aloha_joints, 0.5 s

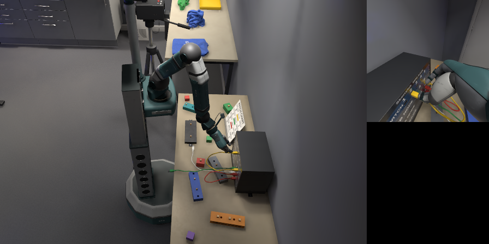R joints 49 33 137 -39 60, 410 -345 237, 66 3 -75, -4 -100 -8, 15, tips 15 26 124, 15 68 126, 6 43 73. Torso joints 836. Base. Camera 0 -1227 1423, 11 68 -73, 99 -14 2
[0.853, 0.568, 2.390, -0.682, 1.039, 0.16, 0.015, 0.026, 0.124, 0.015, 0.068, 0.126, 0.006, 0.043, 0.073, 0.836, 0.000, 0.000, 0.000]

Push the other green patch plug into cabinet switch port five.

[0.873, 0.529, 2.388, -0.596, 0.938, 0.15, 0.015, 0.026, 0.124, 0.015, 0.069, 0.125, 0.006, 0.043, 0.074, 0.836, 0.000, 0.000, 0.000]
